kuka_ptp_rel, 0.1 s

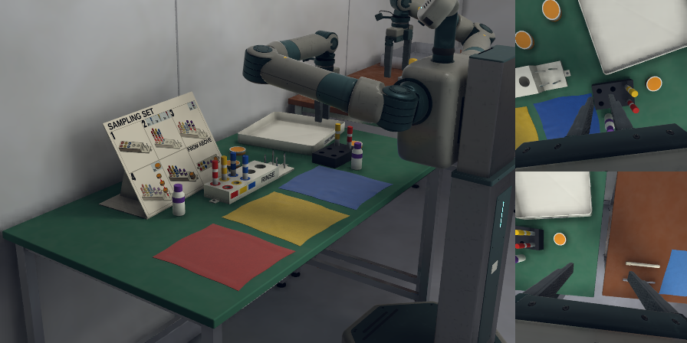R joints 106 75 -74 122 -69 113 -129, 419 -431 258, 0 0 -100, 0 -100 0, 128. L joints 100 14 -87 111 102 -92 97, 481 -25 162, -1 1 -100, 0 -100 -1, 36. Torso joints 613. Base. Camera -820 2006 899, 57 -73 -36, -79 -62 1

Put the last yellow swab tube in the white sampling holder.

R: PTP_REL {A1 0.01, A2 -0.03, A3 0.00, A4 0.01, A5 0.02, A6 0.01, A7 0.05}
L: PTP_REL {A1 -0.03, A2 -2.36, A3 0.00, A4 -1.95, A5 -0.15, A6 0.05, A7 0.40}
